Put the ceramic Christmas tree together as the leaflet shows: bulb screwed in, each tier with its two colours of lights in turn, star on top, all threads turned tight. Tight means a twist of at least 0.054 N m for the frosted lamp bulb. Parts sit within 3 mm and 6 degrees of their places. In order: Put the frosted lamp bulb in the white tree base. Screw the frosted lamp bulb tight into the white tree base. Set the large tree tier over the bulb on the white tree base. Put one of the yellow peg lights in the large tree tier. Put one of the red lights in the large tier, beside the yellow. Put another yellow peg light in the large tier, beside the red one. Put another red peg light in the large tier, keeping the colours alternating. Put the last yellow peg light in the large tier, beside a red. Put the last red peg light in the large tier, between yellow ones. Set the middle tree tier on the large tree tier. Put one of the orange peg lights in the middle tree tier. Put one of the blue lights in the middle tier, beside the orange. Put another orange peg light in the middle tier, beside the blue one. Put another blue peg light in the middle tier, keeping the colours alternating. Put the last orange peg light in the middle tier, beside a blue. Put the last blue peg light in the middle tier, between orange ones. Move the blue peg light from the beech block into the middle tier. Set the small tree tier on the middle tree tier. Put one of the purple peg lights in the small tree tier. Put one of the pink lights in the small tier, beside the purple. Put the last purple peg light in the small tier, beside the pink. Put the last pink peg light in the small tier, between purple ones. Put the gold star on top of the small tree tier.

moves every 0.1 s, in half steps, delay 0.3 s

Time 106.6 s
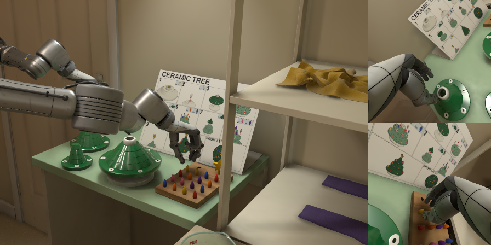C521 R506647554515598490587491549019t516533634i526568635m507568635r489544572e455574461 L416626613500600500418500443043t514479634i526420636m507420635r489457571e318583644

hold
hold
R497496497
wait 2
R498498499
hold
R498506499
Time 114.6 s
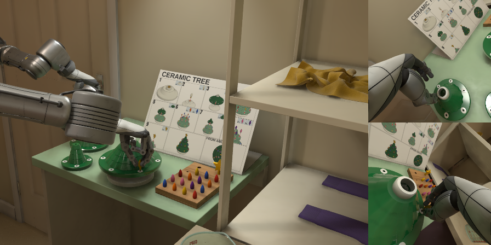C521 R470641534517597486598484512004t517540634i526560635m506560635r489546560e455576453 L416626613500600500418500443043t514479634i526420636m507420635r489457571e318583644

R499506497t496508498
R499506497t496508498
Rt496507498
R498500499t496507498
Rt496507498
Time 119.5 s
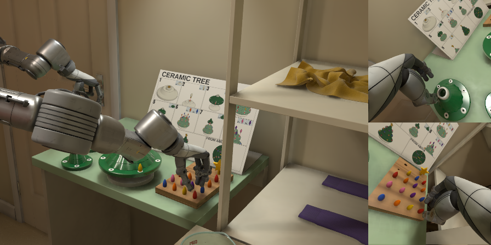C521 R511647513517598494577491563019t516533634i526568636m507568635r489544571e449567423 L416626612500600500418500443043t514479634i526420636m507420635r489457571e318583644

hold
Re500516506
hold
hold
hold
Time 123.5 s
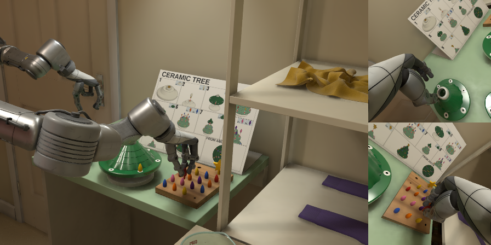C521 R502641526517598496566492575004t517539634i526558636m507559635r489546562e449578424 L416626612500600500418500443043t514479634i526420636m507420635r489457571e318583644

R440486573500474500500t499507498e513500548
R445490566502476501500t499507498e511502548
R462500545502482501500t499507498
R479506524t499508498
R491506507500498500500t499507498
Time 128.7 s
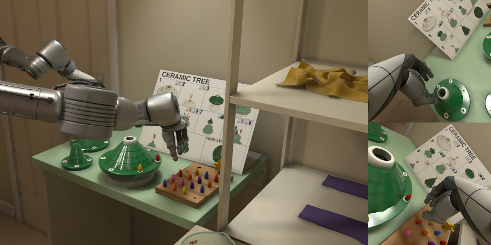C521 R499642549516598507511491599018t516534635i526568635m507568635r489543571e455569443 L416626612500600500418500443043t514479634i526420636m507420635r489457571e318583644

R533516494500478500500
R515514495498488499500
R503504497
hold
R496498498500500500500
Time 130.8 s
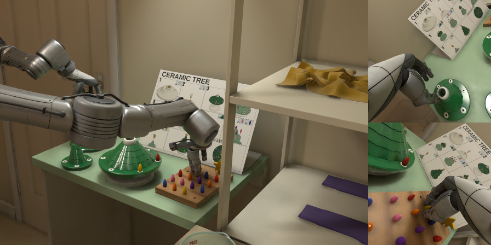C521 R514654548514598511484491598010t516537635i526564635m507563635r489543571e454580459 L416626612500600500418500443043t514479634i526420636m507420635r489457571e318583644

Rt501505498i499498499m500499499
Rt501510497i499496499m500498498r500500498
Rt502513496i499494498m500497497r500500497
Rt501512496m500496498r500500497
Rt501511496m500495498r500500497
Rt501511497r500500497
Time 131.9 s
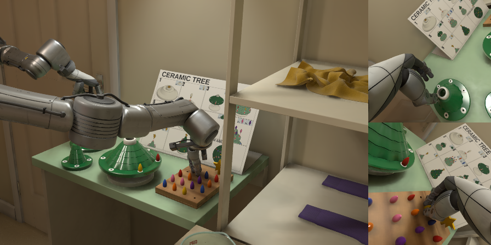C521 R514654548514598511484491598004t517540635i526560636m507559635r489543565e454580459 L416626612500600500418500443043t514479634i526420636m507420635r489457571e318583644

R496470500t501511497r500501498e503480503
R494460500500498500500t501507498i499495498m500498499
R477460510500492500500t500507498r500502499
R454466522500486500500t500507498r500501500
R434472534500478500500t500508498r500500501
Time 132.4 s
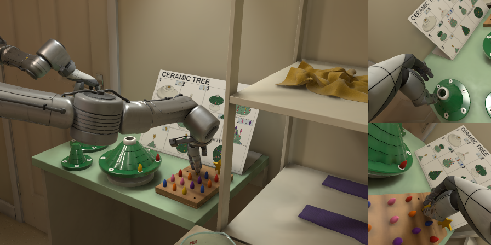C521 R514650548514598511484491598003t517541634i526561636m506559635r489545562e455577458 L416626612500600500418500443043t514479634i526420636m507420635r489457571e318583644

R422474544500474500500
R417474546500472500500t501509497i498494498m500497499e502488522
R417474546500472500500t501510497m500496499r500501499
R417474546499472502500t501510497
R417474546499472502500t500509498m500497499
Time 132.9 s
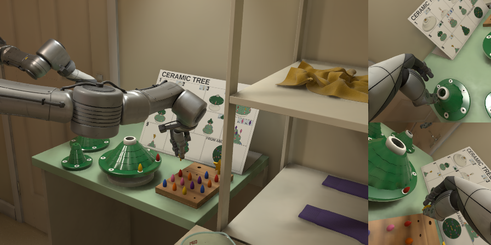C521 R499642557513598514466491594003t517540635i527561636m506559635r489545562e455573457 L416626612500600500418500443043t514479634i526420636m507420635r489457571e318583644

R423482542500474500500t501510497i498493498r500500499
R431492537500476500500t501510497m500496498e498500538
R456506523499484502500t501510497
R482518508t500510497
R494516500t500510496
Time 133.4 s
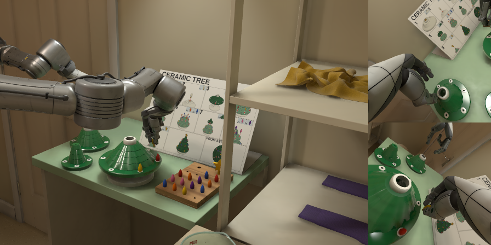C521 R477637569509598516443492582003t517541635i526561636m507559635r489546561e455571463 L416626613500600500418500443043t514479634i526420636m507420635r489457571e318583644

Rt500510496
R499498497t500510496
Rt500510497
Rt500510497
R499500497504500502500t500510497
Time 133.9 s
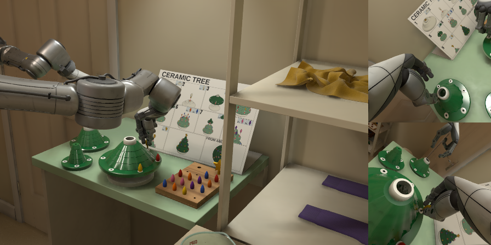C521 R473640571507598516440492579003t517540634i526561636m507559635r489546560e455572466 L416626612500600500418500443043t514479634i526420636m507420635r489457571e318583644

R500502496507500503500t500510497
R500506496t500510497
R497508497t500510497
R496508498t500510497
R496508498t500510497
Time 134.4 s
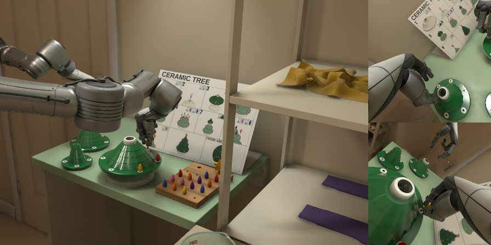C521 R473640572506598518440489579003t517540634i526560636m507559635r489546560e455573465 L416626613500600500418500443043t514479634i526420636m507420635r489457571e318583644

R498508499t500510497
R498508499t500510497
Rt500510497
Rt500510497m500497499
Rt500510497
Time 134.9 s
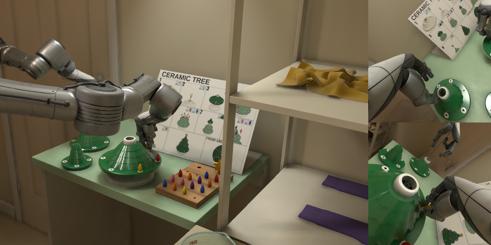C521 R473643571506598519440488579003t517540634i526560636m507559635r489546560e455575465 L416626613500600500418500443043t514479634i526420636m507420635r489457571e318583644

Rt500510497
Rt500508498i499495498m500498499
Rt500503499i500498499m500499499
Rt500499500i500501500m500501500
hold
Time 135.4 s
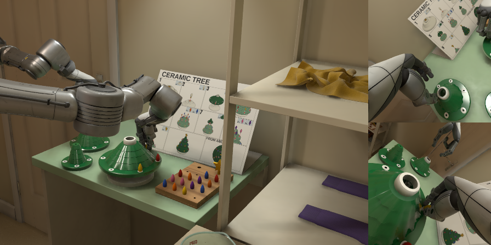C521 R473644571506598519440488579003t517540634i526560636m507559635r489546560e455576465 L416626613500600500418500443043t514479634i526420636m507420635r489457571e318583644

Rt500499500i499501500m500501500
Ri500501500m500501500
Rt500497500i500503500m500504500
Rt499497500i500504500m500505500
Rr500499501
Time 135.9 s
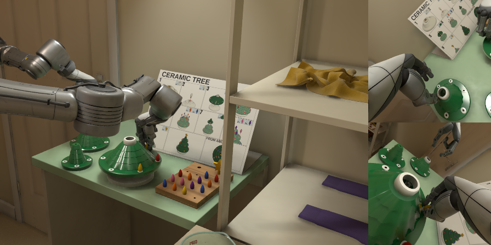C521 R473644571506598519440488579007t516538635i526562636m507560635r489546560e455576465 L416626613500600500418500443043t514479634i526420636m507420635r489457571e318583644

Rt500500499i500501500r500498505
R499496497t500501500r500497507
R499480497t500501500r500498507
R500462496500502500500t500499500i500501499m500502500r500500505
R510458485500506500500t500497500i500502500m500503500r500500504
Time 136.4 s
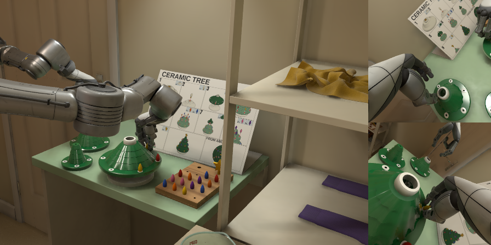C521 R473644571506598519440488579014t516536634i526566636m507565635r489545564e455576465 L416626613500600500418500443043t514479634i526420636m507420635r489457571e318583644

R527466470500510500500i500502500e503478477
R546492452499514497500e502488473
R560516438500520496500e501500461
R565528431500522496500
R565528431500522496500
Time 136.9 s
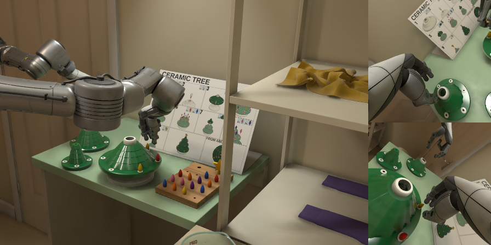C521 R478636567508598519444489582018t516533635i526568636m507568635r489543571e456571461 L416626613500600500418500443043t514479634i526420636m507420635r489457571e318583645

R563524435500522496500
R556524441500520496500
R539522457499514497500e496508488
R522516479499508497500
R507510492
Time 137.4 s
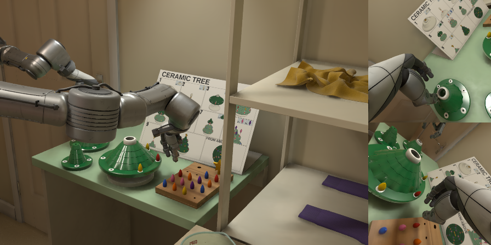C521 R496643549514598516462491592019t516533635i526568636m507568635r489543571e455572449 L416626612500600500418500443043t514479634i526420636m507420635r489457571e318583644

hold
hold
hold
hold
hold
R496510500
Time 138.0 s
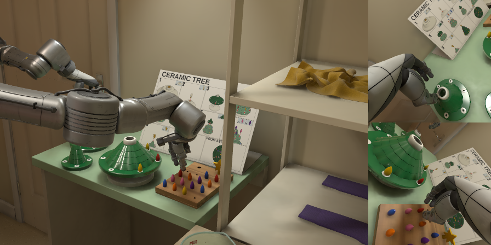C521 R501647544516598514467492594019t516533635i526568636m507568635r489543571e455573446 L416626612500600500418500443043t514479634i526420636m507420635r489457571e318583644

R495524502503500499500
R495532502
R497528501
R496516498
hold
R496498498
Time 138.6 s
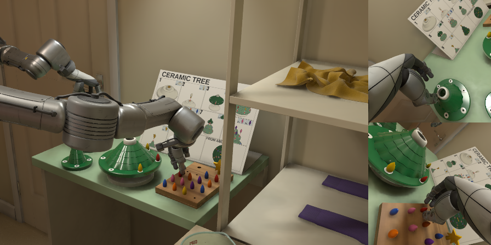C521 R501652545517597515467491594019t516533635i526568636m507568635r489543571e454577447 L416626612500600500418500443043t514479634i526420636m507420635r489457571e318583644

Rt500503500i500497500m500498500
Rt501506500i500494500m500495500
Rt501506500i500494500m500495500
Rt501506500i500493500m500495500
Rt501505500i500494500m500495500
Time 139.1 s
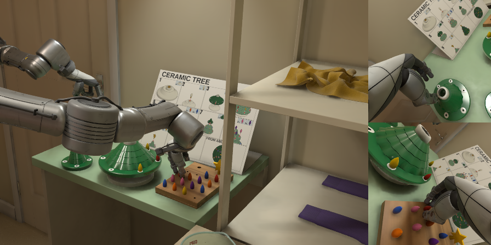C521 R500654545517597515467491594018t516534635i526567636m507568635r489543571e454578447 L416626612500600500418500443043t514479634i526420636m507420635r489457571e318583644

Rt500501500i499493500m500495500
Rt501504499i499497499m500499499
Rt501509497i499496498m500498498r500500498
Rt502513496i499496498m500497498r500500497
Rt501510496i499496498r500500497
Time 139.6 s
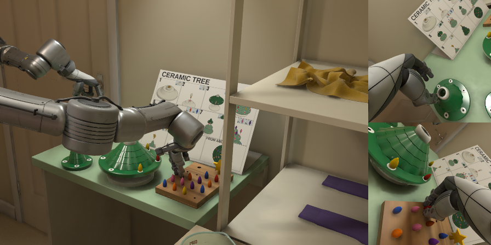C521 R500654545517597515467491594005t516538635i526558637m507561636r489543571e454578447 L416626612500600500418500443043t514479634i526420636m507420635r489457571e318583644

Rt501507498m499497499r500500497
Rt500507498r500500497
Rt500507498r500500497
Rt501507498i499497499r500501497
R498490499
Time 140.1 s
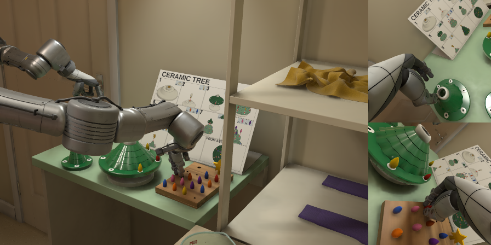C521 R501654545517597515467491594004t517540634i526559636m507561635r489543567e454578447 L416626612500600500418500443043t514479634i526420636m507420635r489457571e318583644

R498482499
R497470501t500507498r500501499
R495462502498502499500e505474504
R488456513498510499500
R479456526500520500500
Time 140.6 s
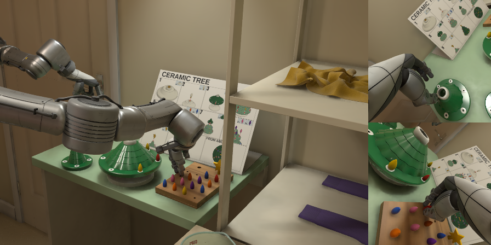C521 R501653545517597515467491594004t517540634i526559636m506561635r489544564e454577447 L416626612500600500418500443043t514479634i526420636m507420635r489457571e318583644

R469456539500530500500t500507498
R462456547500534500500t500508498i499496499
R457456552500536500500t500509497m500496498r500501499
R457458554500536500500t500509497i498495498r500501498
R456462551503536499500t500509497
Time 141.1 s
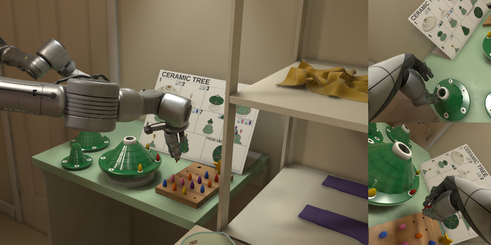C521 R497642550519597512480492598004t517540634i526559636m506561635r489545563e455566446 L416626612500600500418500443043t514479634i526420636m507420635r489457571e318583644

R455466547503538499500t500509497
R454472540503538499500t500509497
R451480536501536498500t500509497r500501499
R445490529500536500500t499509497
R440498525500538500500t499509497
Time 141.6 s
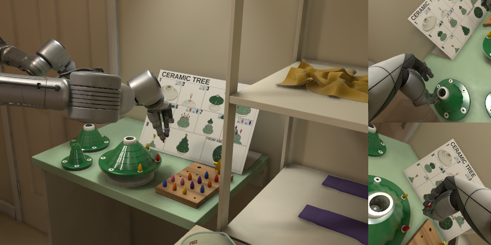C521 R485630565522597504518492598003t517541634i526559636m506561635r489546561e456564451 L416626612500600500418500443043t514479634i526420636m507420635r489457571e318583644

R438506520500538500500t499509497
R434516514500536500500t499509497
R430524508500536500500t499509497e490534556
R429528506498536499500t499509497
R429528504498536499500t499509497
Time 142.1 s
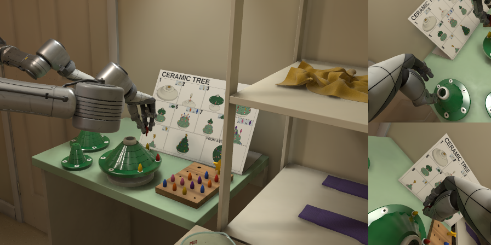C521 R470629572522598497551491585003t517541634i526559636m506561635r489547560e455573462 L416626613500600500418500443043t514479634i526420636m507420635r489457571e318583644

R434528503498534499500t499509497
R454528503497524501500t498509497
R472526500497514501500t498509497
R488514497t498509497
R497504497t498506499i499496499m500497499
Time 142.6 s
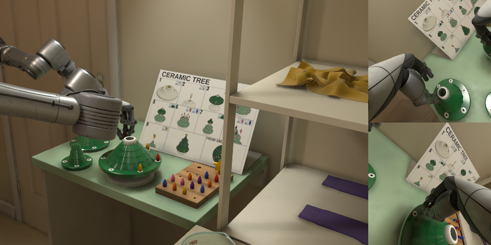C521 R452637574520598491576490564003t517541634i526559636m506561635r489547560e452583476 L416626613500600500418500443043t514479634i526420636m507420635r489457571e318583644

Rt498506499r500499501
Rt498506498r500499502
Rt498507497
Rt498507497
Rt498507498
